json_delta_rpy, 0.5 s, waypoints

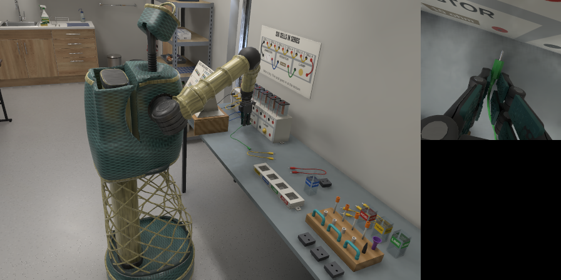R 740 251 56, 7 1 -100, -1 -100 -1, 12. Base. Camera -294 -1486 957, 36 81 -46, 92 -38 5

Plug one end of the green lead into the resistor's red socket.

{"arm": {"position": {"x": 17.1, "y": 9.8, "z": -2.4}, "grip": 0.00}}
